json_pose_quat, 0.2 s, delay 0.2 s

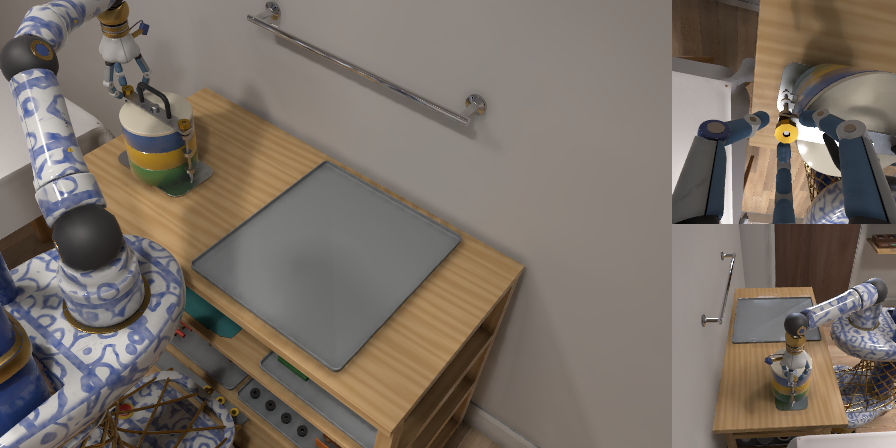R 465 426 192, 0 2 -100, -32 -95 -2, 40, tips 0 -28 147, 25 14 147, -24 14 147. Base. Camera -299 -773 1121, 57 41 -71, 63 -78 5
{"arm": {"position": [0.465, 0.426, 0.192], "rotation": [0.008, -0.987, 0.162, 0.000], "gripper": 0.040, "thumb": [0.000, -0.028, 0.147], "index": [0.025, 0.014, 0.147], "middle": [-0.024, 0.014, 0.147]}, "base": [0.000, 0.000, 0.000]}

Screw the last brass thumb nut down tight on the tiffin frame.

{"arm": {"position": [0.462, 0.422, 0.209], "rotation": [0.002, -0.985, 0.170, 0.001], "index": [0.024, 0.014, 0.146], "middle": [-0.024, 0.013, 0.147]}}
